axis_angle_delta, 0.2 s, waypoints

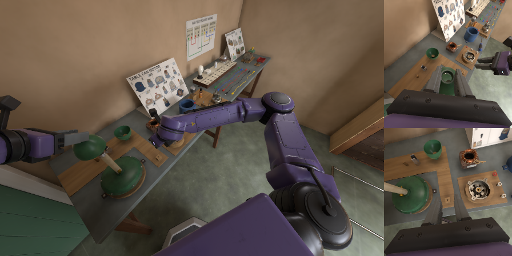R 492 -30 967, 52 26 -82, 46 -89 0, 30. L 490 189 1118, 60 -44 -67, -60 -80 0, 32. Base. Camera 121 -32 1432, 60 -27 -75, -41 -91 0

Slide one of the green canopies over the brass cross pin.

right position: 0.0 0.0 0.0; rotation: 0.10 -0.96 -0.26 0.1; gripper: 2.9
left position: -0.8 -1.6 -0.9; rotation: 0.00 0.00 -1.00 3.5; gripper: 0.0
base: 0.0 0.0 0.0
